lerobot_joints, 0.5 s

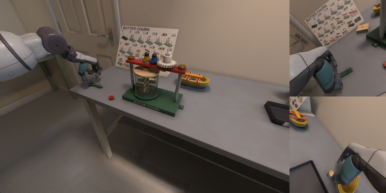R joints 128 51 -78 71 93 -66 -11, 938 -379 99, 0 -1 -100, 87 50 0, 24, tips 22 27 153, 22 89 154, 9 54 92. L joints -7 86 53 111 78 -64 20, 654 569 46, 0 1 -100, -100 0 0, 15, tips 24 -33 133, 26 -84 135, 9 -55 92. Torso joints 261. Base. Camera 260 39 373, 71 36 -61, 45 -89 0
{"right_j1.pos": 128.0, "right_j2.pos": 51.4, "right_j3.pos": -78.1, "right_j4.pos": 71.2, "right_j5.pos": 93.1, "right_j6.pos": -65.9, "right_j7.pos": -11.4, "right_grip.pos": 20, "right_thumb_x.pos": 21.6, "right_thumb_y.pos": 27.1, "right_thumb_z.pos": 152.9, "right_index_x.pos": 22.4, "right_index_y.pos": 89.2, "right_index_z.pos": 154.3, "right_middle_x.pos": 8.9, "right_middle_y.pos": 53.8, "right_middle_z.pos": 92.4, "left_j1.pos": -6.8, "left_j2.pos": 85.8, "left_j3.pos": 52.6, "left_j4.pos": 111.4, "left_j5.pos": 77.9, "left_j6.pos": -64.4, "left_j7.pos": 20.3, "left_grip.pos": 13, "left_thumb_x.pos": 23.9, "left_thumb_y.pos": -33.4, "left_thumb_z.pos": 133.1, "left_index_x.pos": 25.6, "left_index_y.pos": -83.7, "left_index_z.pos": 135.1, "left_middle_x.pos": 8.8, "left_middle_y.pos": -54.7, "left_middle_z.pos": 92.5, "t1.pos": 261.2, "forward.pos": 0.0, "left.pos": 0.0, "turn_left.pos": 0.0}

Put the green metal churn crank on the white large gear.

{"right_j1.pos": 128.0, "right_j2.pos": 51.4, "right_j3.pos": -78.1, "right_j4.pos": 71.2, "right_j5.pos": 93.1, "right_j6.pos": -65.9, "right_j7.pos": -11.4, "right_grip.pos": 21, "right_thumb_x.pos": 21.7, "right_thumb_y.pos": 27.3, "right_thumb_z.pos": 152.9, "right_index_x.pos": 22.1, "right_index_y.pos": 89.8, "right_index_z.pos": 154.0, "right_middle_x.pos": 8.9, "right_middle_y.pos": 53.9, "right_middle_z.pos": 92.6, "left_j1.pos": -8.7, "left_j2.pos": 85.3, "left_j3.pos": 48.8, "left_j4.pos": 111.9, "left_j5.pos": 74.9, "left_j6.pos": -59.3, "left_j7.pos": 21.7, "left_grip.pos": 13, "left_thumb_x.pos": 24.0, "left_thumb_y.pos": -33.8, "left_thumb_z.pos": 133.1, "left_index_x.pos": 25.7, "left_index_y.pos": -83.8, "left_index_z.pos": 135.0, "left_middle_x.pos": 8.8, "left_middle_y.pos": -54.3, "left_middle_z.pos": 92.1, "t1.pos": 261.2, "forward.pos": 0.0, "left.pos": 0.0, "turn_left.pos": 0.0}
